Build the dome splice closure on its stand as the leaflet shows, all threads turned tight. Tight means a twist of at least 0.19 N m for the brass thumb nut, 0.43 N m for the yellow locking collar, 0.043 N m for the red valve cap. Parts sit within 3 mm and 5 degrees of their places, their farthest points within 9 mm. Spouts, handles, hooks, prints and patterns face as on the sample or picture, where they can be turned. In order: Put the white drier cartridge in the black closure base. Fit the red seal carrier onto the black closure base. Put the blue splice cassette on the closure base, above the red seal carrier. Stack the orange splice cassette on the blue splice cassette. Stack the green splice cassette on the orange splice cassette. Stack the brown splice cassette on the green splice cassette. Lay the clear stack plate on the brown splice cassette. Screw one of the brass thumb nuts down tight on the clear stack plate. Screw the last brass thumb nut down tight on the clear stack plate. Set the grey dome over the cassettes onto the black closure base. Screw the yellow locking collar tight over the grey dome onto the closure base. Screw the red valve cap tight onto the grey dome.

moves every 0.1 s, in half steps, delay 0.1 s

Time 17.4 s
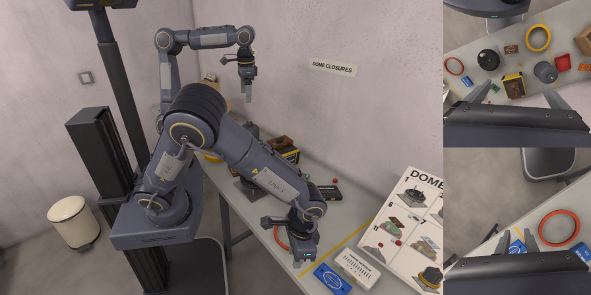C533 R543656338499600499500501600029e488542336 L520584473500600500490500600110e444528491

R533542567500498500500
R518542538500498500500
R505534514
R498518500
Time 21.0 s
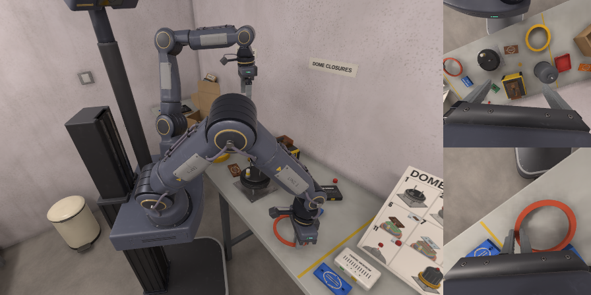C533 R551666356500600500495500600011e500548344 L520584473500600500490500600110e443528491

R485412592500456500500
R483414598500450500500
R484418600500446500500
R484424606500444500500
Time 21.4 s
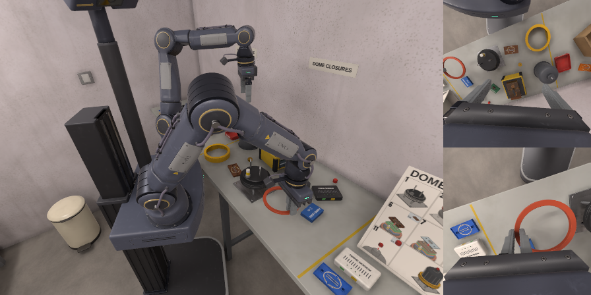C533 R548647375501600500463501593011e492540348 L520584473500600500490500600110e443528491

R483434612500444500500
R477452619500446502500
R474472623500450502500
R472496619500458500500
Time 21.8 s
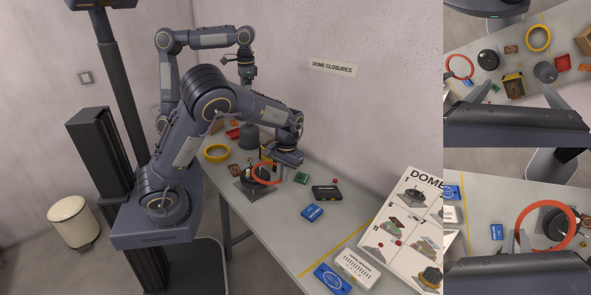C533 R544632403500600500425500566011e492538358 L520584473500600500490500600110e444528491

R473514609502466498500
R479534574502480500500e532522539
R488550541502492500500
R495562515
